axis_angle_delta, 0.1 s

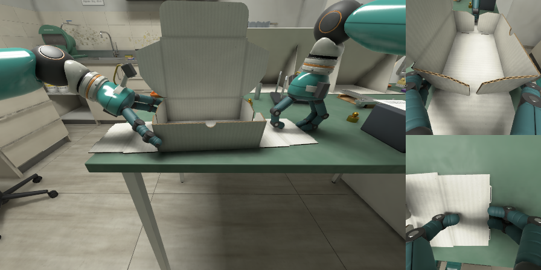R 556 -244 3, 1 7 -100, 7 -100 -7, 45, tips 0 -31 129, 12 31 131, -12 31 131. L 528 97 34, 7 -82 -56, -100 -8 0, 126, tips 0 89 137, 12 -86 139, -12 -83 141. Base. Head 0 32. Camera 198 0 202, 85 0 -52, 0 -100 0

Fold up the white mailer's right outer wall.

right position: 0.0 0.4 -0.1; rotation: 0.93 0.02 0.36 0.4; gripper: 3.0; thumb: 0.0 -0.1 0.1; index: 0.0 -0.4 -0.1; middle: 0.0 -0.7 -0.1
left position: 0.0 -0.6 0.0; rotation: 0.00 0.00 1.00 0.5; thumb: 0.0 -0.3 0.2; index: 0.0 0.4 0.3; middle: 0.0 0.1 0.1
base: 0.0 0.0 0.0
